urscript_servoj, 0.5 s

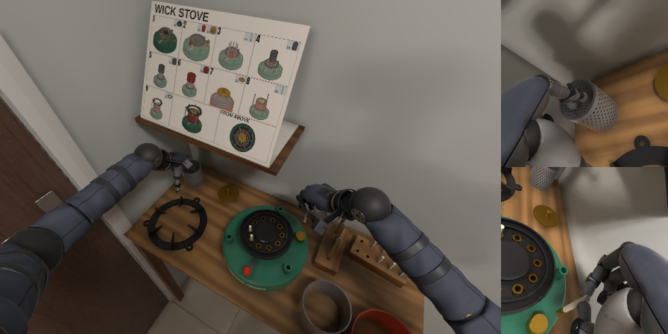R joints 28 30 -42 109 36 -65 9, 517 -75 201, 7 6 -100, 77 64 10, 0, tips 17 35 106, 19 54 108, 7 43 69, -10 41 61, -21 40 55. L joints 37 40 -39 72 42 -50 16, 644 347 132, 0 0 -100, -100 4 0, 94, tips 15 8 124, 24 -102 126, 6 -102 126, -10 -40 66, -22 -39 60. Torso joints 828. Base. Camera 129 14 770, 68 12 -72, 18 -98 0
servoj([0.4959, 0.5293, -0.7398, 1.8982, 0.6353, -1.1342, 0.1591]) # right
rq_move(255) # right
set_thumb([0.017, 0.035, 0.106]) # right
set_index([0.019, 0.054, 0.108]) # right
set_middle([0.007, 0.043, 0.069]) # right
set_ring([-0.010, 0.041, 0.061]) # right
set_little([-0.021, 0.040, 0.055]) # right
servoj([0.6374, 0.7043, -0.6789, 1.2527, 0.7279, -0.8794, 0.2802]) # left
rq_move(4) # left
set_thumb([0.015, 0.008, 0.124]) # left
set_index([0.024, -0.102, 0.126]) # left
set_middle([0.006, -0.102, 0.126]) # left
set_ring([-0.010, -0.040, 0.066]) # left
set_little([-0.022, -0.039, 0.060]) # left
set_torso([0.828])
set_base([0.000, 0.000, 0.0000])

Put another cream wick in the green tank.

servoj([0.5727, 0.2362, -0.8772, 1.7105, 0.4524, -1.1502, 0.2171]) # right
rq_move(254) # right
set_thumb([0.017, 0.038, 0.105]) # right
set_index([0.019, 0.052, 0.107]) # right
set_little([-0.021, 0.040, 0.056]) # right
rq_move(5) # left
set_thumb([0.015, 0.008, 0.125]) # left
set_index([0.024, -0.101, 0.126]) # left
set_middle([0.006, -0.102, 0.125]) # left
set_ring([-0.011, -0.040, 0.066]) # left
set_little([-0.021, -0.039, 0.060]) # left
set_base([0.000, 0.000, -0.0002])
